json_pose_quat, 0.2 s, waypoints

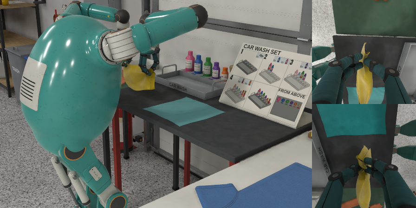R 362 8 944, 4 0 -100, -100 1 -4, 0, tips 0 -10 144, 12 8 145, -12 6 145. L 362 208 943, 5 0 -100, 100 0 5, 1, tips 0 8 144, 12 -11 146, -12 -8 145. Base. Camera -768 -1503 1468, 57 74 -34, 79 -61 -1
{"right": {"position": [0.362, 0.008, 0.944], "rotation": [0.014, -0.703, 0.711, -0.013], "gripper": 0.000, "thumb": [0.000, -0.010, 0.144], "index": [0.012, 0.008, 0.145], "middle": [-0.012, 0.006, 0.145]}, "left": {"position": [0.362, 0.208, 0.943], "rotation": [0.018, 0.708, 0.706, 0.015], "gripper": 0.001, "thumb": [0.000, 0.008, 0.144], "index": [0.012, -0.011, 0.146], "middle": [-0.012, -0.008, 0.145]}, "base": [0.000, 0.000, 0.000]}

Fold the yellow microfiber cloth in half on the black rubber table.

{"right": {"position": [0.376, 0.010, 0.924], "rotation": [0.015, -0.703, 0.711, -0.014], "thumb": [0.000, -0.004, 0.142], "index": [0.012, 0.005, 0.144], "middle": [-0.012, 0.004, 0.144]}, "left": {"position": [0.376, 0.209, 0.923], "rotation": [0.019, 0.708, 0.706, 0.016], "gripper": 0.000, "thumb": [0.000, 0.003, 0.141], "index": [0.012, -0.006, 0.144], "middle": [-0.012, -0.003, 0.144]}, "base": [0.000, 0.000, 0.001]}
